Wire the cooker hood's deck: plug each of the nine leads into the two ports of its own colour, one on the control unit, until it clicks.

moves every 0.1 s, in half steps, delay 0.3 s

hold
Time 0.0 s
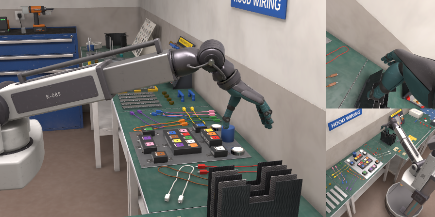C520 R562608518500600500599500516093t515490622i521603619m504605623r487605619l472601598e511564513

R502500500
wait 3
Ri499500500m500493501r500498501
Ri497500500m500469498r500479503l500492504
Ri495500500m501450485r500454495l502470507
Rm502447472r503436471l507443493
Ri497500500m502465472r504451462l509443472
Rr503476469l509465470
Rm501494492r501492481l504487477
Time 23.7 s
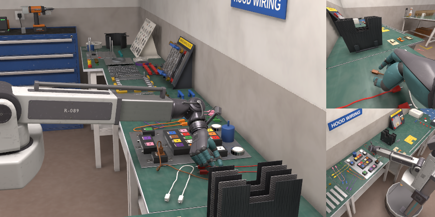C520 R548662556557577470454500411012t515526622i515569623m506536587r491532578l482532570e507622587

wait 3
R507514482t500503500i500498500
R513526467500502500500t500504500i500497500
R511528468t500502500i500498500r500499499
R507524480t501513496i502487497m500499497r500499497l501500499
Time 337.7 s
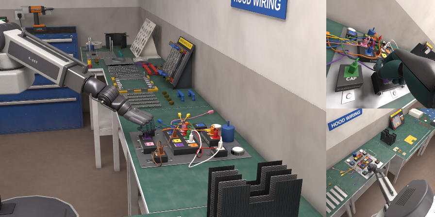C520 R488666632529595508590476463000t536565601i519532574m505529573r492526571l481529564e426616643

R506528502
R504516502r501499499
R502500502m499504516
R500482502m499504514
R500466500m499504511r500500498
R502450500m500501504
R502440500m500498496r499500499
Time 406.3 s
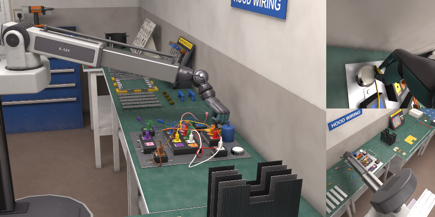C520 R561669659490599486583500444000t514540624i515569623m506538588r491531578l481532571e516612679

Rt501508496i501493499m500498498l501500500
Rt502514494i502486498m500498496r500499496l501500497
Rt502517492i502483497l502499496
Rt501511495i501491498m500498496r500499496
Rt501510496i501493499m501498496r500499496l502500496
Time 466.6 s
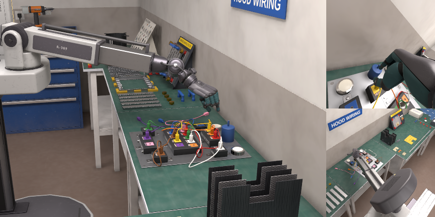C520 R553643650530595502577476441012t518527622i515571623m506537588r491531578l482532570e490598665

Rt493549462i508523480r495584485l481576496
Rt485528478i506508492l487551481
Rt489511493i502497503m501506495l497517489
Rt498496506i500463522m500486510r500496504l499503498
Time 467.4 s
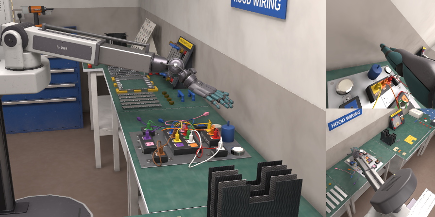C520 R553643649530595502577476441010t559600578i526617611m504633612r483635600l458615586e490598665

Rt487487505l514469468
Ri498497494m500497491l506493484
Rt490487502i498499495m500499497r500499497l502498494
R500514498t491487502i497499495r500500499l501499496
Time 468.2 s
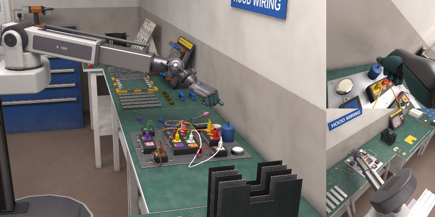C520 R553645649530595502577476441000t538573603i518533574m506529575r492526569l480529568e490601665

R500546500t499497500i500500499
R500532500t499498500
R500522500
R502514500t499500500l501500500
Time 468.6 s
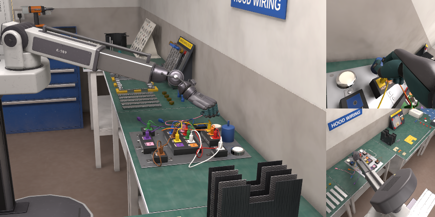C520 R553658649531595502577476441000t538565602i517533574m505529574r492526568l481529565e490612665

R502512500i500499499
R502512500t498501500i501499499
Ri501499500m500500502
R502510500
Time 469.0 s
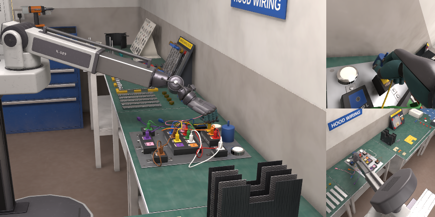C520 R553662649531595502577476441000t537564602i517533573m505529573r492526568l481529564e490614665

R502510500500500500500t498501499m500500503
Ri501499500r499499500
hold
Rt499501500m500501504
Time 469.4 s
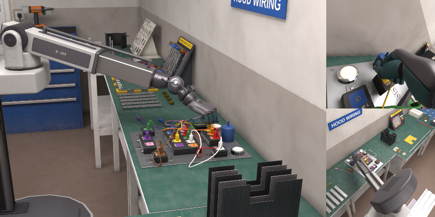C520 R553662649530595501577476441000t536564602i518532573m506529572r492526568l481529564e490615665

R502512500
R504514500
R504516500
R504518500m500501505
R502520500
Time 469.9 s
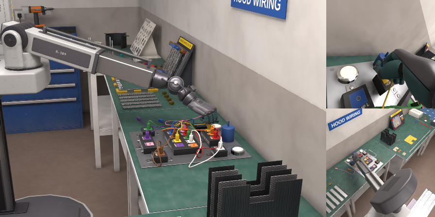C520 R553662649530595501577476442000t535564602i518532573m506528573r492526568l481529564e490615665

R502520498
hold
R502514498r500500501
hold
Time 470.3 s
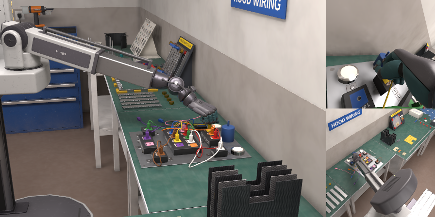C520 R553663649530595501577476442000t535564602i518532573m506529574r492526568l481529564e491616665

Rm499501504
hold
Rr499500501
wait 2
R502518500
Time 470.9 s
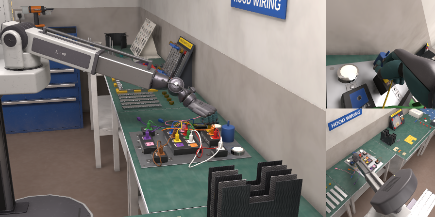C520 R553664649530595500577476442000t535564602i518532573m505529574r491526568l481529564e491616665

R502520500
R504522500
hold
R504520500
Rm500500504r500500502
hold
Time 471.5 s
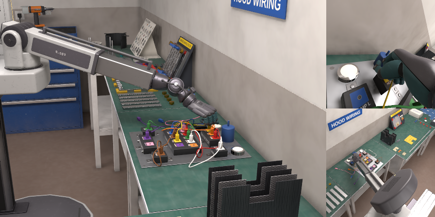C520 R553664649530595500577475442000t535564602i518532573m505529574r491526568l481529564e491617665

hold
R502506500
R502494500r500501502
R502476500
R500460500m501501502
R500444498m501501500r500500499
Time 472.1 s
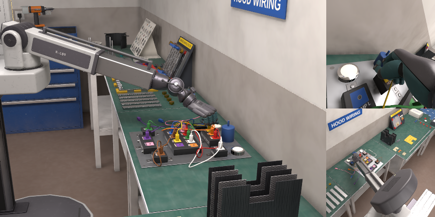C520 R553664649530595500577476441000t535564602i518532573m505529575r492526569l481529564e491616665

R500440498m500500497
R500442500
R500450500
R500470500m500500498
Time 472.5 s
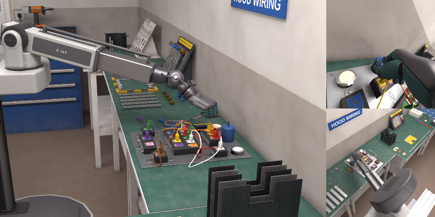C520 R553655649530595501577476441000t535564602i518532573m506529577r492527570l481529564e490609665

hold
R502500500
hold
Rt499501499i501500501
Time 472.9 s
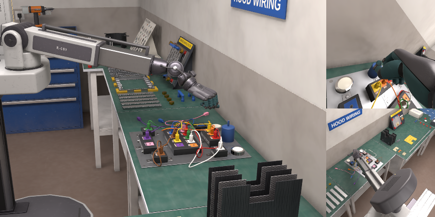C520 R553646649530595501577476441000t535564602i518532573m505529574r492527570l481529564e489600665

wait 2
Rt499494505i501501514m500500501
Rt495474516i502517537m500501503r500500501l501500501
Rt489450520i500549547m501503507r500502504l501501502
Rt485441514i497566532m501506511
Rt488449504i497552509r499504506l500503505
Rt489470499i496529496m500504506
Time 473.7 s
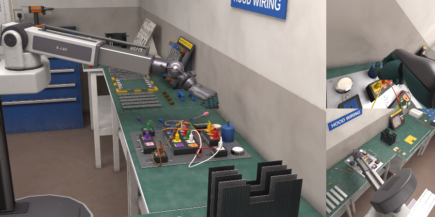C520 R553646649531595501577476441000t534549613i520538599m506530576r492527570l481529564e489600665

Rt493487499i498511497r500502504l501502504
Rr500501502
R500500502t498503500i499498501l501501501
R499490514502500500500t500507500i500494502
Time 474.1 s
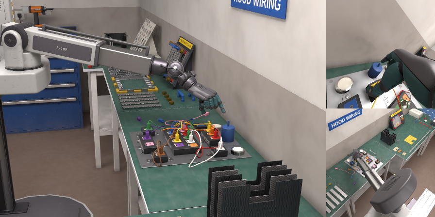C520 R553646649531595501577476441062t518492622i516601619m506536586r491531577l481531569e489600665

R495480528506502498500t500510500i500491503
R490486552514504497500t500510499i500490502
R485498575520504495500t500510500i500490502
R484510591524504495500t500510500i500491502
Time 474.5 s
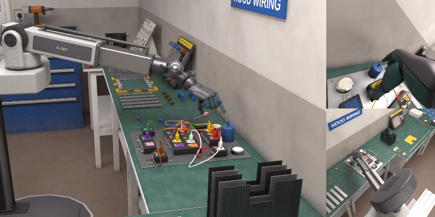C520 R553644651531595502577477441058t515495622i515599620m506536587r491531578l482532570e489599667

R482516595524504493500t500510500i500493501
R482520599522504493500t500508500i500493501
R482522599522504495500t500506500i500491500
R482524599524504495500t500505500i500490500
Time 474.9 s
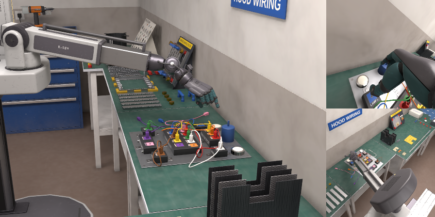C520 R550644665534593513575482436041t515506622i516588622m506536587r491531578l482532571e485599675

R482524597522502493500t500505500i500490500
R482528595522502493500t500506500i499495500
R484530591522504493500t500507500i499496500
R489532578520504493500t500507500i500497500
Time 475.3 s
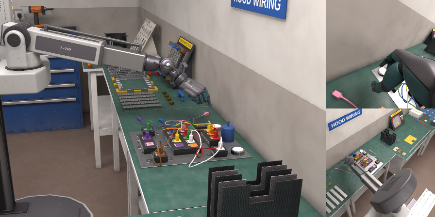C520 R545649690540587529571490431025t515516622i516576623m506536587r491531578l482532571e478604693

R493534564518502493500t500499499i500494499
R498532544514502495500t501511496i502484497m500499497r500499497l501500498
R503532528510502498500t500502500i499500500m499500500r500500499l501500500
R507528514t500507499i500496500m500500499r500500499l501500500
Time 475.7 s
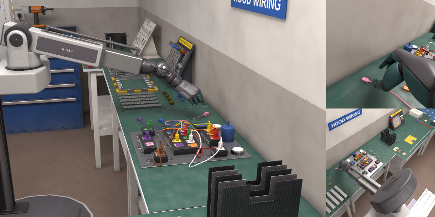C520 R542654707545581538569496428016t515523622i515571623m506536587r491531578l482532571e475610702

R506524504t501515495i502487496m500499497r500499496l501500498
R504514500t499498501i499505501m500500501r500500501l500500501
Rm500501502r500500501
R502500498i498513502
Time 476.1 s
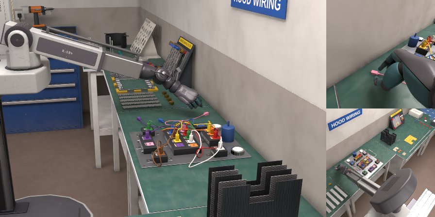C520 R542662714547577544568500427005t516529621i516562622m506536586r491531577l482532570e475618706

R502500498t500496501
Ri500501500
hold
hold
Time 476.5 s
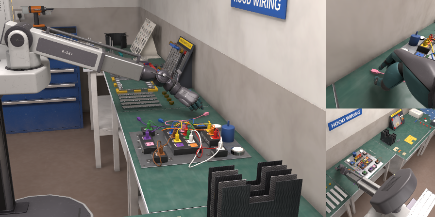C520 R543663714547577544568500427010t515527622i515568623m506536587r491531578l482532570e475618706

hold
R522514499500496500500t500501500i500499500
R540526498500494500500t501508498i501493499m500499499r500500499l501500500
R538530498500496500500t500502500i500499500m500499500r499500500l501501500
R524526497500498500500t500504499i500496499r500500499
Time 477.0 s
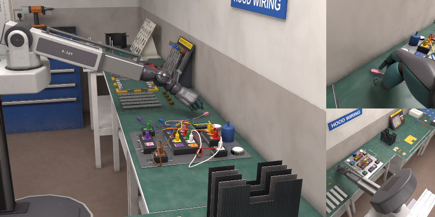C520 R544664714547577544569500428012t515526622i515569623m506537587r491531578l482532570e476619706

R512522498500498500500t501511497i502489498m500499497r500499496l501500497
R506520498t500501500i500501500m500501500r501500500l500500501
R504516498t501505499i501496500m500500498r500500498l501500499
R504512498t499492502i499508501m500501502r500501502l500501502
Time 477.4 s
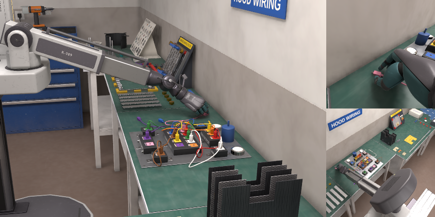C520 R550669714546577545571500429004t515531621i515564622m506536587r491531578l482532570e482623705

Ri499505501
Rt498491502i499506501
Rt497492502i499505500
Rt496492502
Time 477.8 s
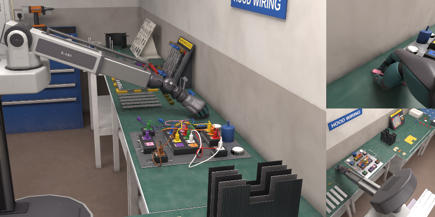C520 R551671714545577546571500430001t517534620i516563622m506536586r492531577l482532569e483626705

Rt497497502i499500500
R502504500t497502501i500496499
R502502500t498503500
R502502500t498504500
Rt498505500i500502501
Ri500503501
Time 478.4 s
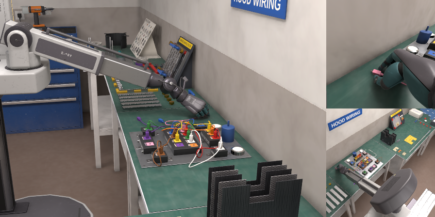C520 R551671714545577546571500430004t517531622i516563622m506536587r492532578l482533570e483626705

Rt498505500
Rt498505500i500498500
Rt497505499i500496499
Rt497506499i500495499
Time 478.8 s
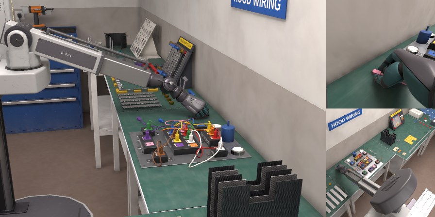C520 R550671714545577546571500430001t517534622i516564623m506537587r492532578l482533570e483626705

Rt497501499i500501500
R502502498t498508497i501495499m500499499r500499498l501499499
Rt499514494i502488497m500498496r500499496l501499497
Rt500516493i503483496l502499496
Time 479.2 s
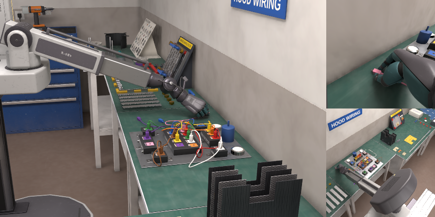C520 R551671714545577546571500430000t518537623i516563622m506537587r492532578l482533570e483626705

Rm500498496r500499496l502499496
Rt499510496i501489497m500498496r500499496l502500496
Rt499506498i500495499m500498496r500499496l501499496
Ri500494499m501499496r500499496l501499496
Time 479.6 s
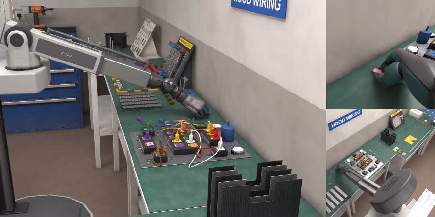C520 R551671714545577546571500430000t518539621i517562622m506535584r492531575l483532567e483626705

Rt499509496i501492498m501499496r500499496l500499496
Rt499511496i501490498m500499496r500499496
Rt499506498i501494499m500499496r500499496l500500498
R500492500t500509497i502490498m500499496r500499496
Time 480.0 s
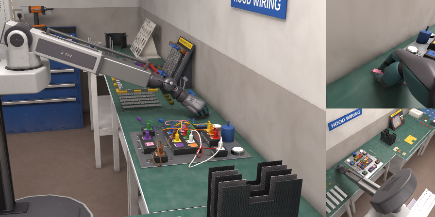C520 R551671714545577545571500430000t517539622i516562622m507533578r492529570l484530561e483626705

R500478498t500513495i502486497m500500496r500500496l501501499
R498458496t500511495i501490497l500501499
R492440494t501512495m500500497r500500497
R484426491498494502500m500500497
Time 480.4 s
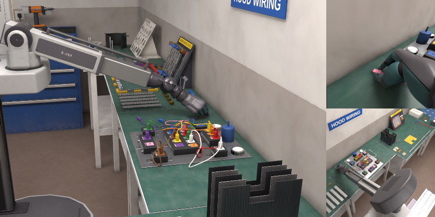C520 R551669714545577545571500430000t517538622i516561622m507532573r492528566l483530558e483624705

R475418483490484508500r500500498l501500500
R467416477484472513500t502515494i502488497
R457422474481464515500t501513495i501489497
R451430468479462515500t502516493i502487496
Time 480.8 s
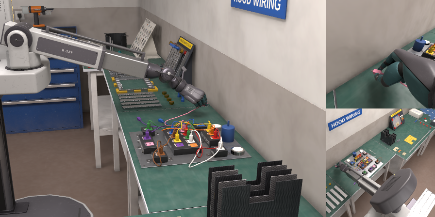C520 R548656712543578546573500432000t517538622i516561622m507532570r492528565l483531557e481615704

R445438466475460515500t502518492i503484495
R443446464472458513500t502520491i503480494
R440454462472458511500t503522490i504477493
R440462456472458509500t503524488i505474491
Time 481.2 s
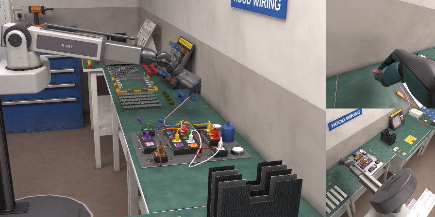C520 R536639705520590540590499456000t517539621i516562622m507532570r492529564l483531556e474592693

R440468454470458507500i503476491
R444472448470460505500
R446478444470460503500
R448480440470460501500
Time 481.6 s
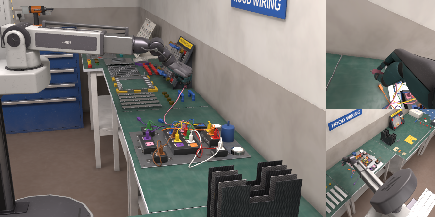C520 R522630696505597524599499486000t518538622i516560622m507532570r492529564l483531556e466581684

R451486436470460499500
R455488434470460497500
R459492430470460495500t503522489i504479493r499500498
R461496427472458493500t502515494i502487496
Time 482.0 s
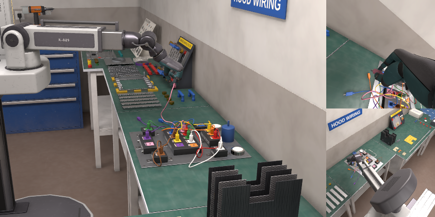C520 R510626682501600502599499515000t518539622i516561622m507532570r492529564l483531556e458575675

R465502425474458489500t501511496i500491498
R469504423473460487500t501510496i498489497
R475508421473460485500
R477512423473460485500i501489497
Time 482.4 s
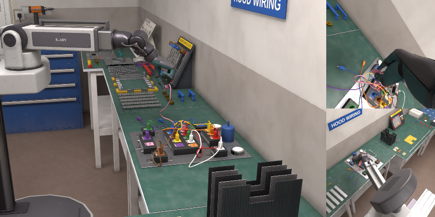C520 R503624668507599485591499541000t518539622i518562622m507532570r492528564l483531556e451574667

R479516423475460483500
R479520423477460481500
R477524423479460479500
R477528423481460477500
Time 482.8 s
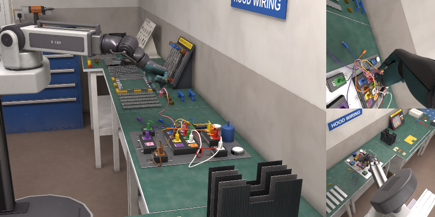C520 R497626649528591471572500569000t518538622i516561622m507532570r492528564l483531556e441578651

R477536425483460477500
R477544427485460477500
R477552427487460474500
R479558431489464476500
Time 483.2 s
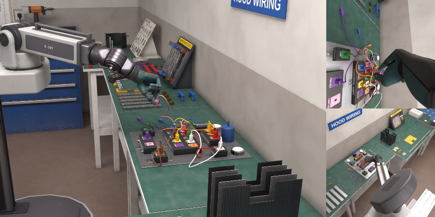C520 R492632633552580471549500587000t518538622i516561622m507532570r492528564l483531556e434586634

R482560441491472482500
R486558453496482488500t501513495i502487497l500500501
R491550466t501512495i502488497
R495540476t501510496i502489497
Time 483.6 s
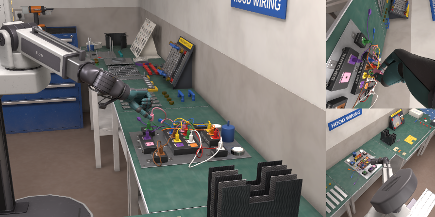C520 R489642620570569481526500596000t518538622i516561622m507532570r492528564l483531556e430597620

R497530484
R498522490
hold
hold
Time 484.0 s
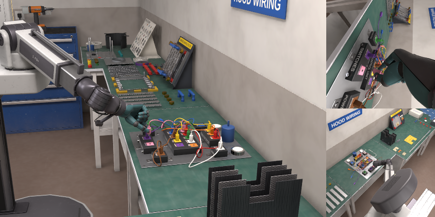C520 R487652613574566484521500598000t518538622i516561622m507532570r492528564l482531556e429608610

hold
hold
hold
Rt501509497i501491498
Rt500508497i500492498
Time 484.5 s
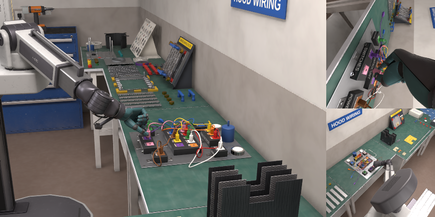C520 R486654612573566484521500598000t518538622i516561622m507532570r492528564l482531556e429610609

hold
Rt500507498i501493499
Rt500506498m500500501r500501499l501500501
R502502500498500500500
R504510496494500496500l501500502
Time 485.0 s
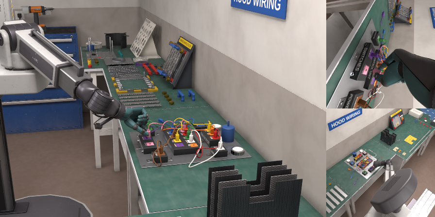C520 R486654612573566484521500598000t518538622i516562622m507532570r492528564l482531556e429610609

R504520494492500492500i501494499m500501501
R506520498494500494500
R506514502m500500501r500500499
R506510504m500500501
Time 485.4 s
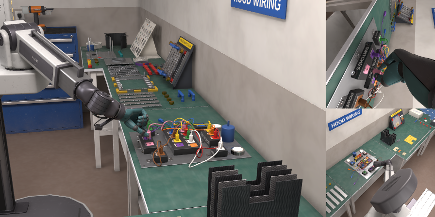C520 R486655611574564482521502598000t518538622i516561622m507532570r492529564l483531557e428610609

R506508506i500495499r499500500l501500502
R508508506
R506506504
R504504502
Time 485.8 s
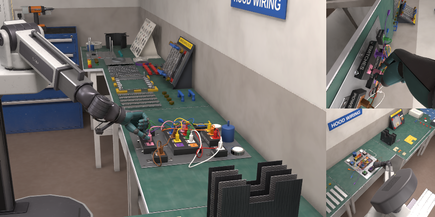C520 R487658611576563481521504598000t518538622i516561622m507533572r492529564l483531557e428614609

R500504500
R498504500
R498504498t501508497i501493498r500500498
R500504500t501510496i501491498m500500499l501500500
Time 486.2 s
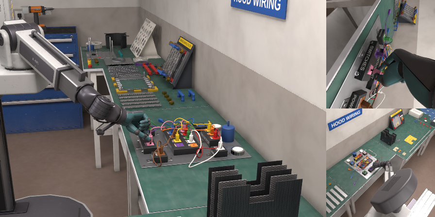C520 R488659612576563481521504598000t517538622i516562622m507533572r492529565l483531558e429615610

R502504502t502511496i502489497
R502504502t502512496i502487497r500500498l501500499
Rt502513495i502485496m500500499
R504504500t503514494
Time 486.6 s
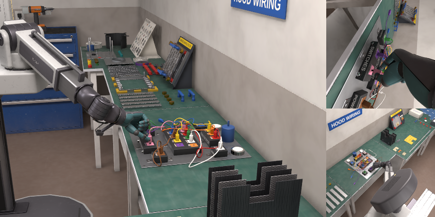C520 R487660612576563481521504598000t517539622i516562622m507533571r492529565l483530558e429615610

Ri502485496m500500499
hold
hold
hold
